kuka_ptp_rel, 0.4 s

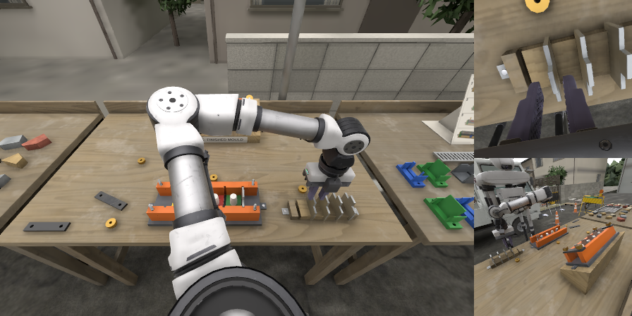R joints -26 108 90 122 74 80 -94, 567 -239 97, -1 1 -100, 0 -100 -1, 22. Torso joints 598. Base. Head 0 45. Camera 251 0 572, 71 0 -71, 0 -100 0

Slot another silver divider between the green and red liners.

PTP_REL {A1 0.64, A2 -1.36, A3 2.92, A4 0.73, A5 2.78, A6 -1.88, A7 -0.97}
